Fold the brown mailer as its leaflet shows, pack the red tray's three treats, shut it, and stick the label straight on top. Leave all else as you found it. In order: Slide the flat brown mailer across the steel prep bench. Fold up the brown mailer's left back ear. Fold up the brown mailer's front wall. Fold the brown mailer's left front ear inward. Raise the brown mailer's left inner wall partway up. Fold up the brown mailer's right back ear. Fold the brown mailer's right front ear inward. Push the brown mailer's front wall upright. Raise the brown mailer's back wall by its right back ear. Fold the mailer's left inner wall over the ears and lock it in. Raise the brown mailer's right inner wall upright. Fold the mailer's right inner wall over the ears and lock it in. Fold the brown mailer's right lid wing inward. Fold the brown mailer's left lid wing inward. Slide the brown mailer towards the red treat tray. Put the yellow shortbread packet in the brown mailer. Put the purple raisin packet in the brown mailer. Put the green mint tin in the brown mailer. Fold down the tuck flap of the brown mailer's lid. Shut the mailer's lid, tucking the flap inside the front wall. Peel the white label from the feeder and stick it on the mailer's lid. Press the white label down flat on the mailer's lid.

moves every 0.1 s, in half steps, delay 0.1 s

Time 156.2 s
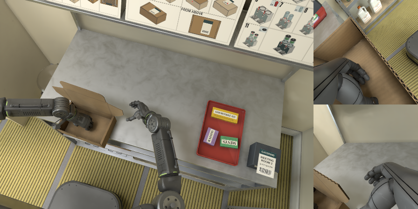C567 R472741346422563501515518597066t512500604i517578605m503578605r490579603l477580590e509704249 L410772335471595507407470523035t513485605i518437605m503437605r489436602l477435591e333701324

R459516535e477510537
hold
hold
hold
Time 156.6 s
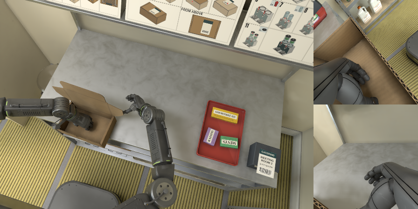C567 R466744354423564501516518597066t512500604i517578605m503578605r490579603l477580590e505706257 L410772335471595507407470523035t513485605i518437605m503437605r489436602l477435591e333701324

Li501478499
hold
R494500487
R486500466
R478502447
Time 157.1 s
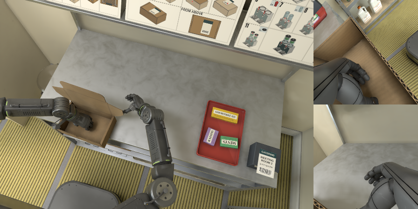C567 R466744354423564502516517597066t512500604i517578605m503578605r490579603l477580590e505706256 L410772336471595507407470523035t513485605i518437605m503437605r489436602l477435591e333701324

R472506437
R461510439
R451510446 Li500478500
R440508461t500497500
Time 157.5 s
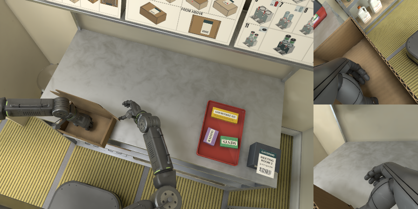C567 R462745345423564502517517597064t512502605i517578605m503578605r490579603l477580590e509705249 L410772335471595507407470523035t513485605i518437605m503437605r489436602l477435591e333701324

R433502480
R434492499499498503500t500504500i500493500m500494500r500496500l500495502e493496522 Li500478499
R441482516501500504500t501510500i500488500m500488500r500490500l500490502
R449476525501500509500t502510500i500487500m500488500r500489500l500488501
